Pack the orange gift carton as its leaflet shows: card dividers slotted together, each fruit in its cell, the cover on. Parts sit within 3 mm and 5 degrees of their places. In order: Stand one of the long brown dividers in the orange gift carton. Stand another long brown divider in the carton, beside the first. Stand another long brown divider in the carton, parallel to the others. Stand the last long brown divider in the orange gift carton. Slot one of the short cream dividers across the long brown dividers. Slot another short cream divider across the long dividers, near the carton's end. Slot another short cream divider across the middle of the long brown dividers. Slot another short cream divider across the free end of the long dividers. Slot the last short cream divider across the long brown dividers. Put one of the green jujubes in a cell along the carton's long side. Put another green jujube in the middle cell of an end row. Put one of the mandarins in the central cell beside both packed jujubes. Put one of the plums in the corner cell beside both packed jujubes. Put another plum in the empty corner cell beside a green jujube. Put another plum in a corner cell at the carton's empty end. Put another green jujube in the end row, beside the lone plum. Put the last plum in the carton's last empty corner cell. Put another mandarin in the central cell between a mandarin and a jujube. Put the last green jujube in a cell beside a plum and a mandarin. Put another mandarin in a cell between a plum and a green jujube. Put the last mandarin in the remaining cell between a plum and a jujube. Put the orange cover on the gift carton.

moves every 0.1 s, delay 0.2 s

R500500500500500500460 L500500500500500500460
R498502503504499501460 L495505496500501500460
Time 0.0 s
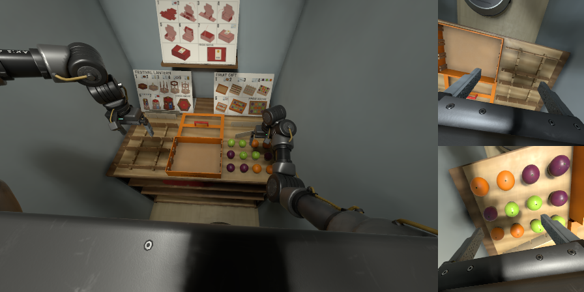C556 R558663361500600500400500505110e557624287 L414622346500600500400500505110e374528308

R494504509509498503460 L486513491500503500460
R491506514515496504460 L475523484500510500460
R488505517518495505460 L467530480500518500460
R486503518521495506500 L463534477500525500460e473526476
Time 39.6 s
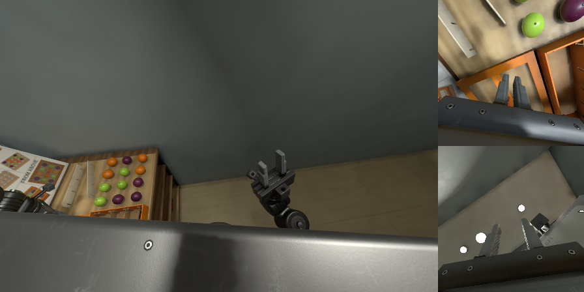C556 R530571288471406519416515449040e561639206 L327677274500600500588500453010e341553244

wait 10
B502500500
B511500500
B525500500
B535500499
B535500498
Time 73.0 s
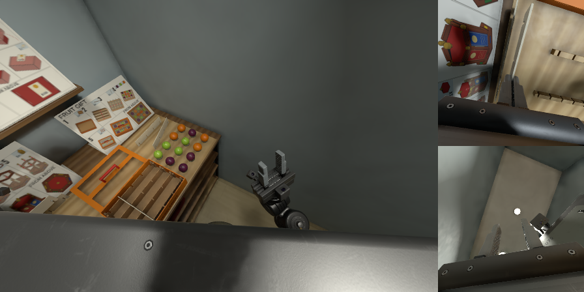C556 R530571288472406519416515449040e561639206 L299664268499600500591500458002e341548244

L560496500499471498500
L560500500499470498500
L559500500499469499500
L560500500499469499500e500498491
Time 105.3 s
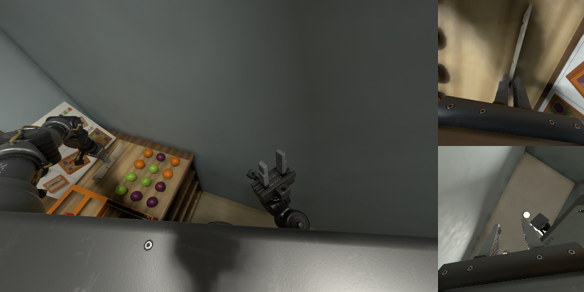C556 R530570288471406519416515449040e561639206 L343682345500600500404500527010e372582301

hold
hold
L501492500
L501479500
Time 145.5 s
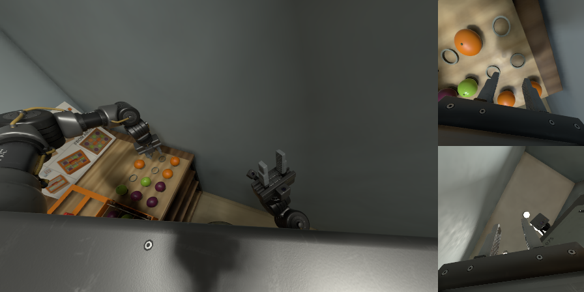C556 R530570288471406519416515449040e561639205 L414671348500600499585500553046e378573309

B458500489
B447501486
B440501483
B438501483
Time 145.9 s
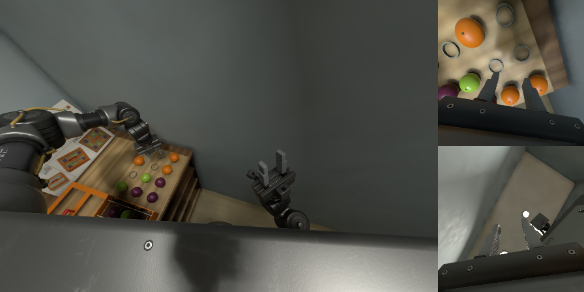C556 R530570288471406519416515449040e560639202 L414671348500600499585500553046e378573306

B442501485
B449501486
B461500490
B476500494
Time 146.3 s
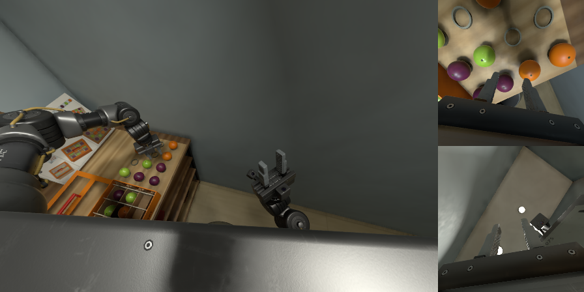C556 R530570288471406519416515449040e561639207 L414670349500600500585500553046e378573310

B491500497
hold
L500502504
hold
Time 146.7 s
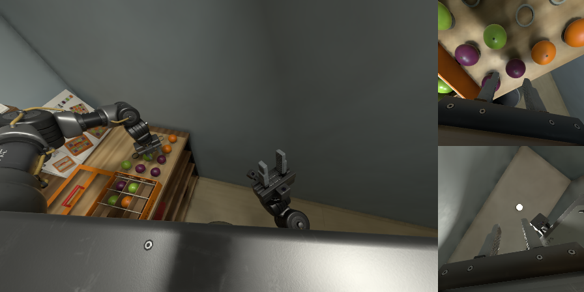C556 R530570288471406519416515449040e561639207 L414670349500600500585500553046e378573311

hold
hold
hold
hold
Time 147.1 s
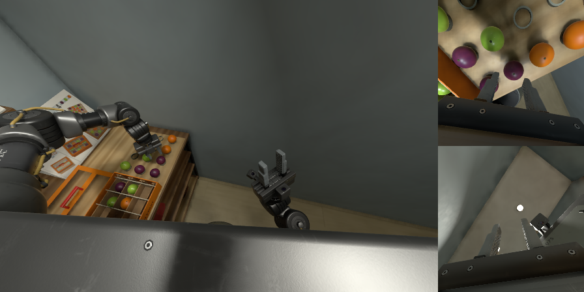C556 R530570288471406519416515449040e561639207 L414670348500600500585500553046e378573310

hold
hold
hold
L502509500500500500518
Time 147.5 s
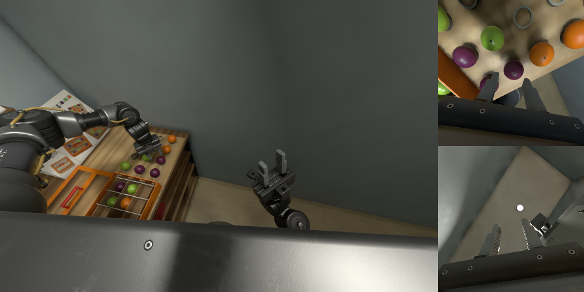C556 R530570288471406519416515449040e561639206 L414671348500600500585500553046e378573309

L504519502
L505527502
L503526502
L502523500
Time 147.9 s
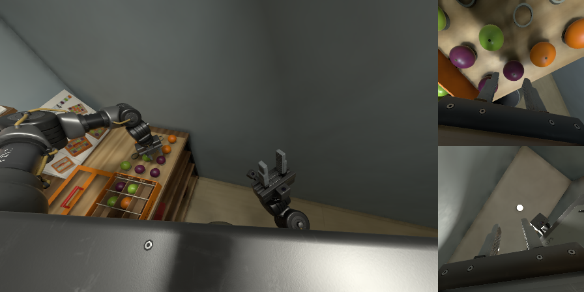C556 R530570288471406519416515449040e561639206 L416676349500600499585500553060e380577310

L500519500
L500511500
L500505500
hold
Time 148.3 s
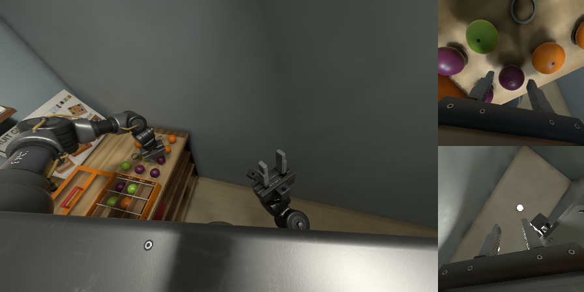C556 R530570288471406519416515449040e561639206 L416684349500600499585500553064e383581310

hold
hold
L500500500500500500480
hold
hold
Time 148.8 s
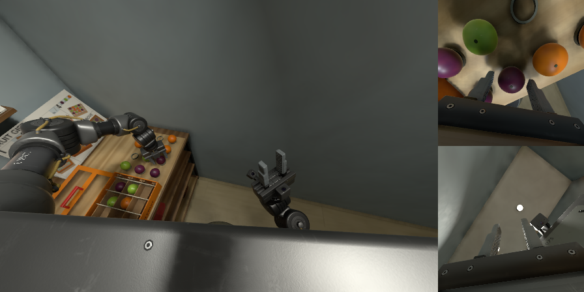C556 R530570288471406519416515449040e561639206 L416684349500600499585500553064e383581310

hold
hold
L500499499
L500492499500500500493
L500479500500500500504
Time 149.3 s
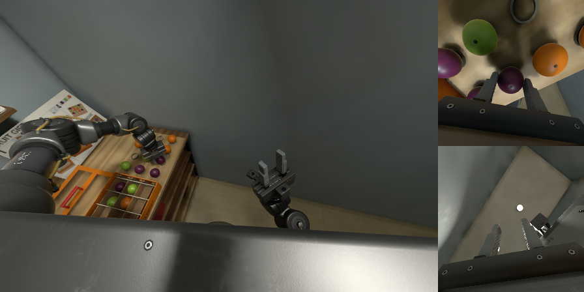C556 R530570288471406519416515449040e561639206 L416684349500600499585500553048e383581310

L500464497
L499452489
L495454473
L492468455
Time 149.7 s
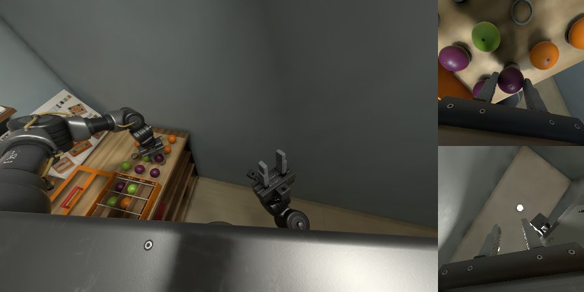C556 R530570288471406519416515449040e561639206 L416673347500600500585500553048e378575309

L489485440e466490470
L488495434e468494467
L488499434e471496466
L490501435
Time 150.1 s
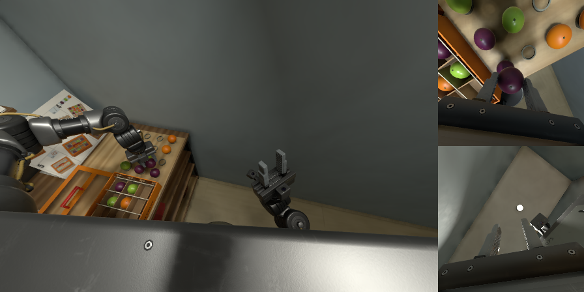C556 R530570288471406519416515449040e561639206 L412664327500600500585500553048e365570298

L491504442
L493505456
L495506472
hold
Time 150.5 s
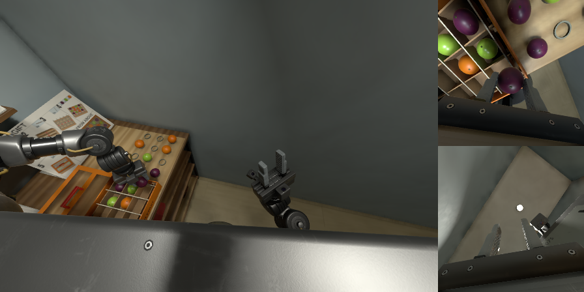C556 R530570288471406519416515449040e561639206 L408665305500600500585500553048e357570287

hold
hold
hold
L500509499
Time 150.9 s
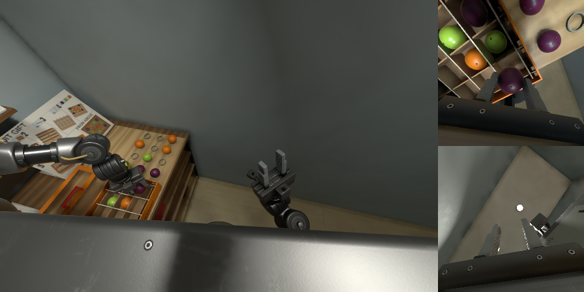C556 R530570288471406519416515449040e561639206 L408666302500600499585500553048e356571284

L500518499
L499525500
L499525501
L500521500
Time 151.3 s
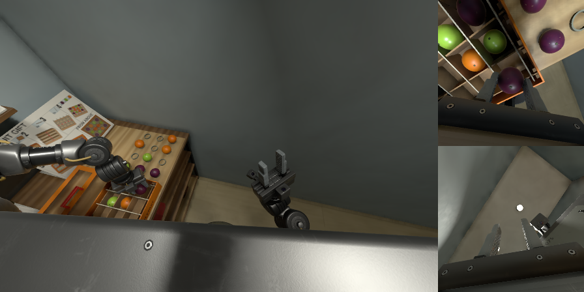C556 R530570288471406519416515449040e561639206 L408673302500600499585500553048e357574285

L501517499501501500500
L501514499
L500512500
L500507500
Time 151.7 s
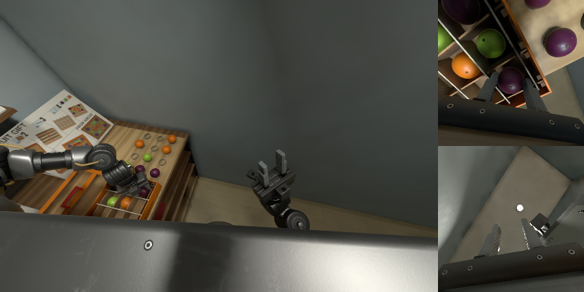C556 R530570288471406519416515449040e561639206 L408680302500600500585500553048e358578284

hold
hold
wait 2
L500500500500500500510
L500500500500500500503
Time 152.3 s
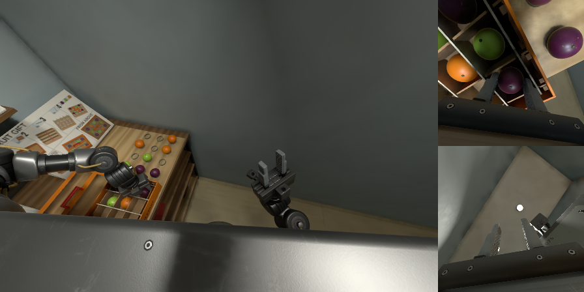C556 R530570288471406519416515449040e561639206 L408681302500600500585500553048e358579284

hold
hold
hold
hold
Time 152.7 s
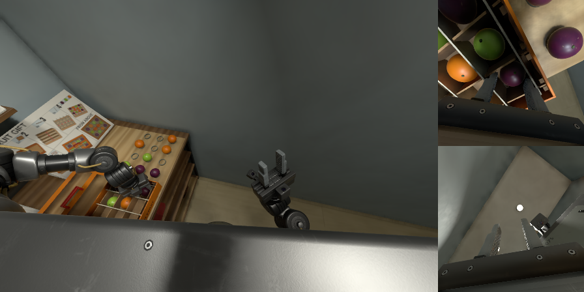C556 R530570288471406519416515449040e561639206 L408682302500600500585500553051e358579284

hold
hold
L500487500500500500495
L499473502
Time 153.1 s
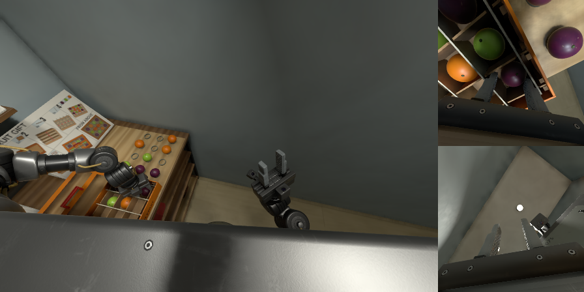C556 R530570288471406519416515449040e561639206 L408682302500600500585500553051e358579284

L493463514e493477502
L486465526e494475504
L477475542e497479506
L471488551e501488507
